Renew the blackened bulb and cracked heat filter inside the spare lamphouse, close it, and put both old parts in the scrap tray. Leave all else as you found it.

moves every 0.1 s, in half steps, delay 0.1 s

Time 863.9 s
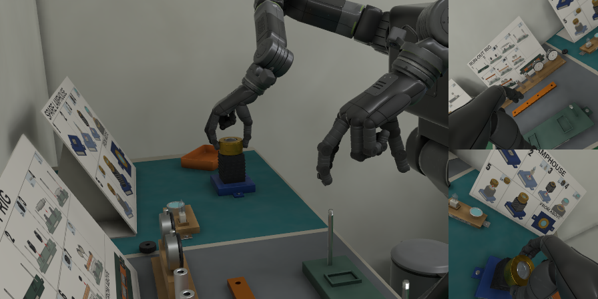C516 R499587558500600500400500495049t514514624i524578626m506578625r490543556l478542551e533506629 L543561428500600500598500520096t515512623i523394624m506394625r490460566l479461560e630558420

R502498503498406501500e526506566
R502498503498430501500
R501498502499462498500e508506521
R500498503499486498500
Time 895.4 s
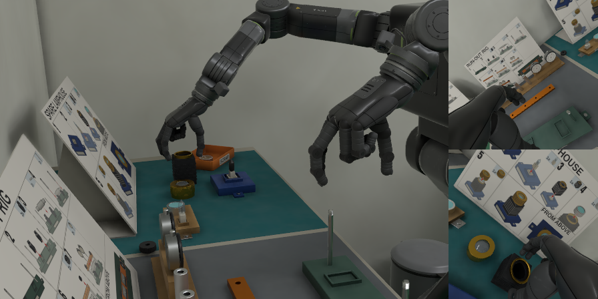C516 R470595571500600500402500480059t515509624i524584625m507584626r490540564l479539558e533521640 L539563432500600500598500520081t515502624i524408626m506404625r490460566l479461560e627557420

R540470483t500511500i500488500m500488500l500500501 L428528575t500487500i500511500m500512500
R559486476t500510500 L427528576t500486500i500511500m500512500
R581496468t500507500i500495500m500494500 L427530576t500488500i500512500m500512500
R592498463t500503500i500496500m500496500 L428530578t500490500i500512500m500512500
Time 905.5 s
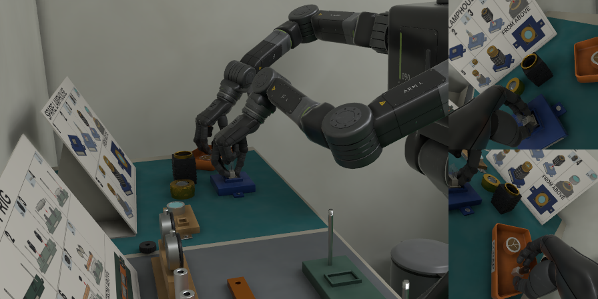C516 R488608617500600500413500451023t515528624i524566625m507566625r490540566l479539559e563529676 L499604557502600497598499521011t516467624i524441625m507441625r490458556l478458551e555567492

L500446497t500505500i500495500m500495500r500500503l500502503e477444492
L498438494r500501503e476430488
R502484499 L491446481500508500500t500504500i500495500m500495500r500502507l501502506e483436473
R503462498 L480462465503522500500t499508500i500491500m500492500r500501505l501500504e496458454
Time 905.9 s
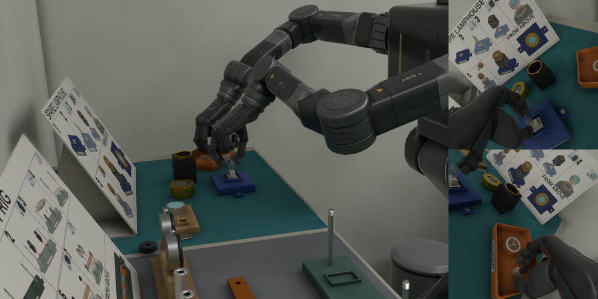C516 R488608617500600500413500451023t515528624i524566625m507566625r490540566l479539559e563529676 L498596557502600497598499521020t516471624i524436625m507436625r490458558l478460553e552558490

R501442494t500494500i500506500m500505500 L466482443504536502500t499513500i500487500m500487500l501500502
R499434486t500489500i500511500m500511500 L453496425507546502500r500500502l500500502
R491442467500506500500t500484500i500516500m500515500 L443508412504554502500t500507500r500500502
R481456444500512500500t500483500i500517500m500517500 L438516409503558500500r500500502
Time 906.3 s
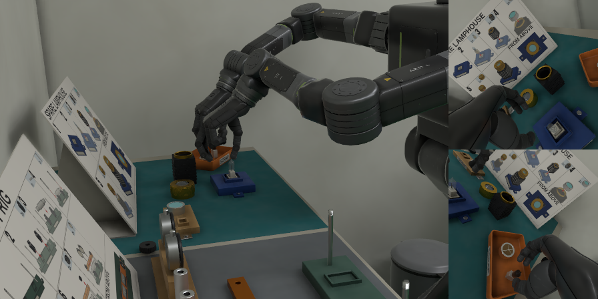C516 R487599616500600500413500451033t515523625i524571625m507571625r490540566l479539559e565527677 L492592548501600499600499500044t515482624i524423625m507423625r490459563l479460557e553553477

R471470420500516500500t500487500 L438522409501560502500r500500502l500500501
R465476402502520499500 L438528409501558502500l500500501
R461480390500522500500e417474420 L441528412501556502500
R461484385500522500500e416474405 L444526417503554500500
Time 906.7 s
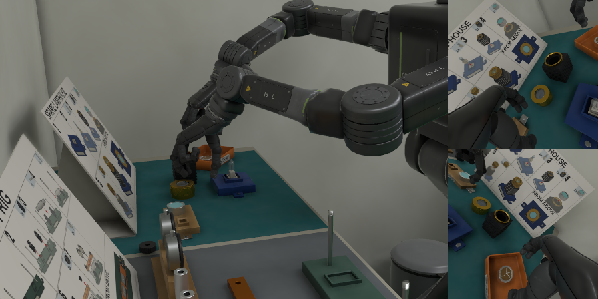C516 R482592602500600500408500460066t515506625i524587625m507588625r490540566l479539559e554523669 L479596530500600499592499461049t515485624i524422625m507421625r490460566l478460559e557553465

R462490387501522502500 L452520428501546502500l501501501
R464492393501522502500 L467514448501534502500
R470494408498518501500 L483508470500522503500
R478496432498514501500 L495502486
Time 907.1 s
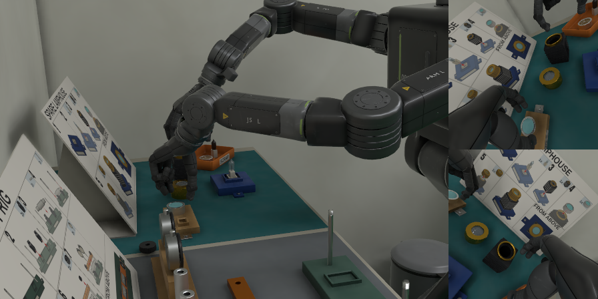C516 R473590580500600501403501475068t515505625i524588625m507588625r490540566l479539559e539519650 L469601516501600500576500435049t515485624i524422625m507421625r490460566l479461560e556554466

R488498459
R496498481 L503496500500500500500
hold
hold
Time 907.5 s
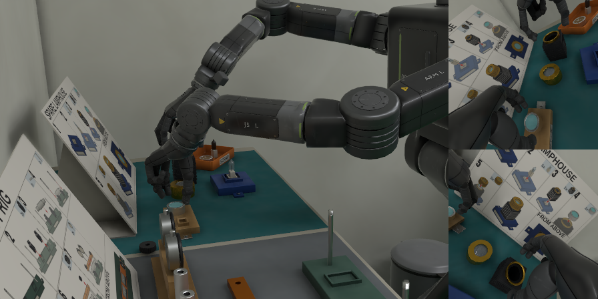C516 R470590570500600500402500481068t515505625i524588625m507588625r490540566l479539559e534519641 L468601514500600500573500431049t515485624i524422625m507421625r490460566l479461560e556554467

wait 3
R503498500
hold
hold
R503496500
hold
hold
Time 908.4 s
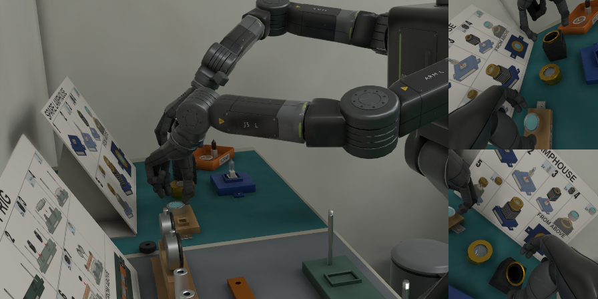C516 R470590571500600500402500481068t515505625i524588625m507588625r490540566l479539559e534519641 L468601514500600500573500431049t515485624i524422625m507421625r490460566l479461560e556554467

R502512499500502500500 L503510500
R501526502 L504520502t500497500i500503500m500502500
R501538502 L502526503498502501500t500495500i500505500m500504500
R501538502t500502500i500497500m500497500 L501518502t500495500
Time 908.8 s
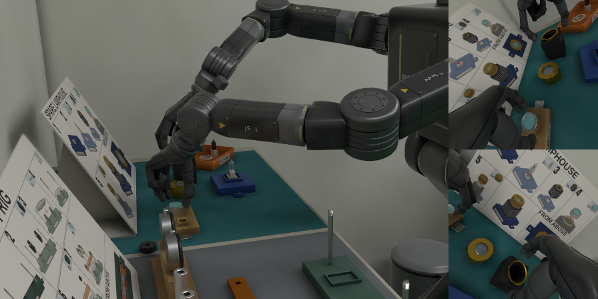C516 R470594571500600500402500481068t515505625i524588625m507588625r490540566l479539559e533520640 L468604515500600500573500431046t515484624i524423625m507422625r490460566l479461560e556555467

R503532500501502502500t500504500i500495500m500495500 L503510500500500500500t500496500i500505500m500504501
R503522498t500504500i500495500 Lt500496500i500505500m500504501
R503512498t500504500i500495500m500495500 Lt500496500i500505500m500505500
Rt500504500i500495500m500495500 L503498498t500496500i500505500m500506500
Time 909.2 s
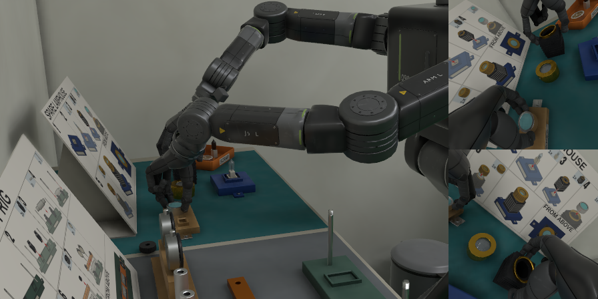C516 R470600571500600500402500482060t515508625i524583625m507583625r490540566l479539559e532524640 L468606515500600500572500431035t515479624i524429625m507428626r490460566l479461560e556557468

Rt500504500i500495500m500495500 Lt500501500i499500500m500506500
Rt500504500i499500500m500498500 Lt500497499i499501499m500501499
Rt500504500i500501500m500501500 Lt501491498i499503499m499502498r500500498l500499498
Rt500503500i500498500m499498500 Lt501486497i500505499m499503498r500500497l501500497
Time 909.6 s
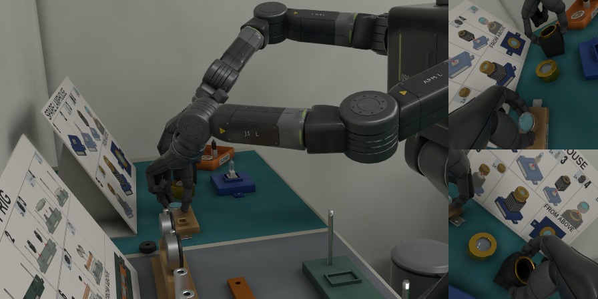C516 R469600571500600500402500482053t515512625i524580625m507580626r490540566l479539559e532524639 L468606515500600500572500431033t515479624i523431625m507430625r490460566l479461560e556557468

Rt500506500i500494500m499494499r500500498l500500498 Lt501488498l501500497
Rt500511499i499491499m500491498r500500497 Li499506499m500505499r500500497l501500497
Rl501500497 Lr500500497
R506486498t501513498i499492499r500500497 L502490499r500500497l500500498
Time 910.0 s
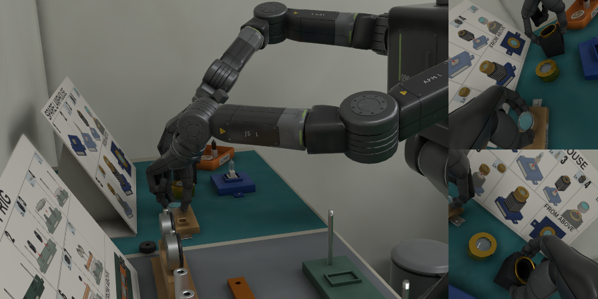C516 R469600571500600500402500482051t515513625i524579625m506579625r490540564l479539557e532524639 L468607515500600500572500431031t515477624i524431625m506430625r490460562l479461556e556557468

R514468495r500500497l501501498 L502478499r500500497l500500498
R525444490500500500500r500500497l500500498 L503464500t500488498l500500498e496476498
R539422482r500500497l500500498 L504460499m500506498r500499497l500499498
R556416474500498500500 L504460499i499507498l500499498
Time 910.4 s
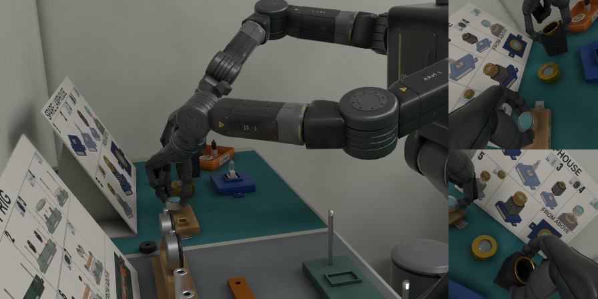C516 R473594570500600500402500482050t515513624i524578625m507578625r490540561l479539555e533522640 L468602515500600500572500431031t515477624i523431625m506430625r491460559l479461553e556555467

R571422468r500501497l500501498 L504466499
R583440464 L503474500t501488497r499499499l500499499
R589460460e503466488
R584486463r499501498l500501499 L502494499
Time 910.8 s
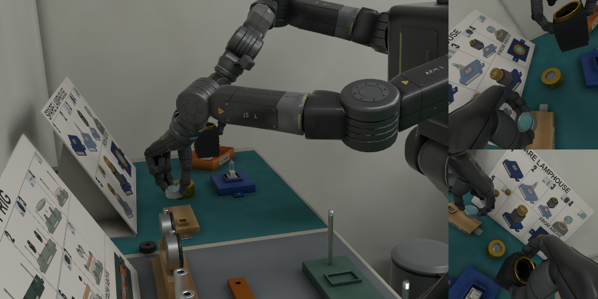C516 R486580564499600500402499482050t515513624i524578625m507578625r491541558l479540553e535514642 L468597515500600500572500431031t514477624i523432625m506430625r490459557l479459552e556551466

R568504470 Li500506499r500499499l500499499
R545524480
R525546490
R512554496t500513498r500502499l500501499
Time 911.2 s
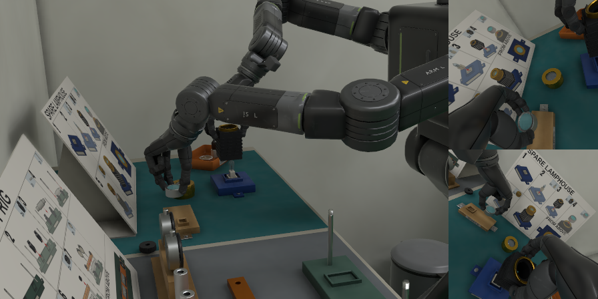C516 R498582558499600500402500482050t515513624i524578625m507578625r490541556l478541552e535511639 L468596515500600500572500431031t514477624i524432625m506430625r490458556l478458551e556551466

R506548498499498498500
R504530499
R503514500
hold
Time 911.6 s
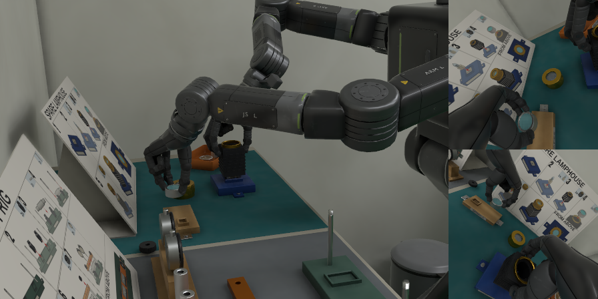C516 R499591558500600500402500481050t515513624i524578625m507578625r490543556l478542551e533517637 L468596515500600500572500431031t514477624i524432625m506430625r490458556l478458551e556551466

hold
R502502499
R502508499501500502500
R502510499
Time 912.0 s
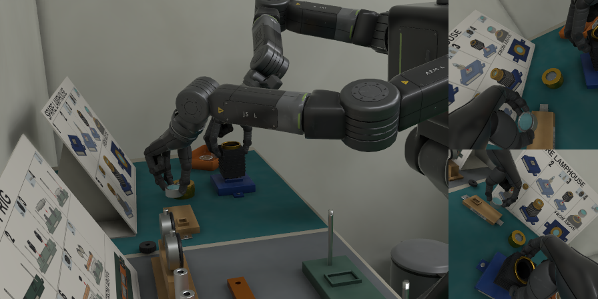C516 R499592558500600500402500481050t515513624i524578625m507578625r490543556l478542551e533517637 L468596515500600500572500431031t514477624i524432625m506430625r490458556l478458551e556551466

R502510499
R502508499
R502508499
hold
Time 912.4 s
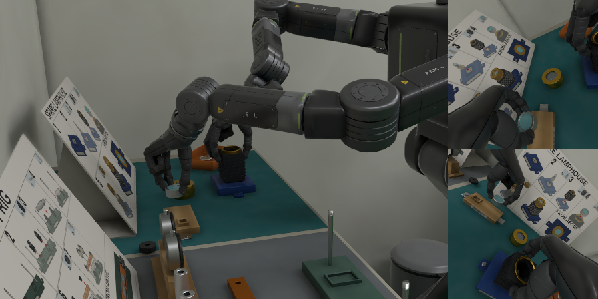C516 R499595558500600501402500481050t515513624i524578625m507578625r490543556l478542551e532519637 L468596515500600500572500431031t514477624i524432625m506430625r490458556l478458551e556551466

R503500500
hold
Lt502488498i498507499r500499500
hold
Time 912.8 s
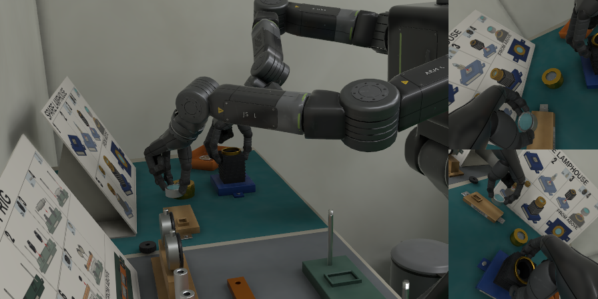C516 R499595558500600501402500481050t515513624i524578625m507578625r490543556l478542551e532519636 L468596515500600500572500431031t514477624i524432625m506430625r490458556l478458551e556551466

R502498499t500507500i500497500m500497500
Rt500499500i500499500m500499500
Ri500501500m500501500
Rt500499500i500502500m500502500
R503488500t500499500i500503500m500503500
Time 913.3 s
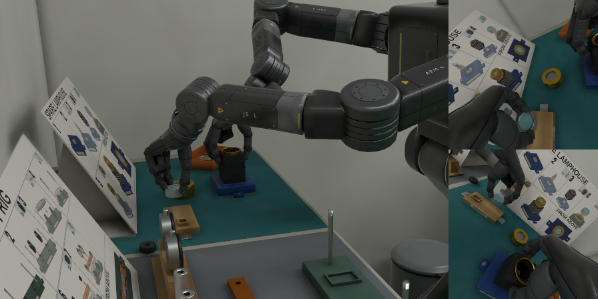C516 R499595558500600500402500481053t515511624i524579625m507579625r490543556l478542551e532519636 L468596515500600500572500431031t515477624i523432626m506430625r490457556l478458551e556551466

R503468500t500498500i500503500m500503500
R502462499t500496500i500506500m500506500r500498504l500498503
R502476499t500497500r500499504l500499503e501506504
Rr500498507l501498506e499530508
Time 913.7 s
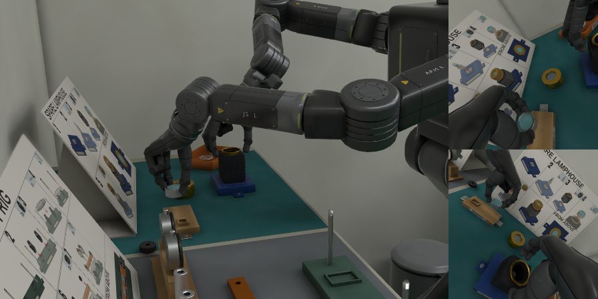C516 R499591558499600500402500481061t515508624i524584625m507584625r490542558l478541552e533517637 L468596515500600500572500431031t515477624i523432626m506430625r490457556l478458551e556551466

R501494502t500499500i500502500m500502500r500500504l501499503e499532513
R495478506500498500500r500500503l500500503
R482464513500492500500r500500502l500500502 L505494504
R465470523500484500500r500500502 L515488517m500504499
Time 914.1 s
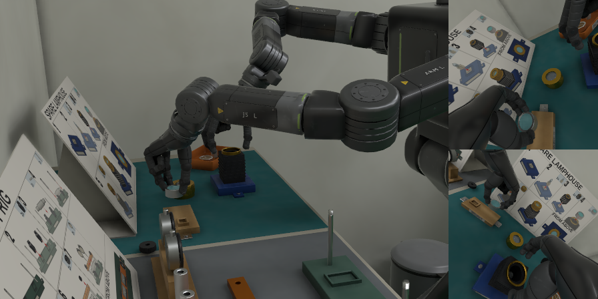C516 R498588558500600500402500480065t514507624i524587625m507587625r490541563l478540557e533521639 L468597515500600500572500431031t515477624i523432626m506430625r490457556l478458551e556551466

R446482535500474500500r500500502 L528478534
R430492544500468500500r500500502l500500501 L540468555
R419496552500464500500r500499501 L550460568
R416498554500464500500r500499501 L555458576
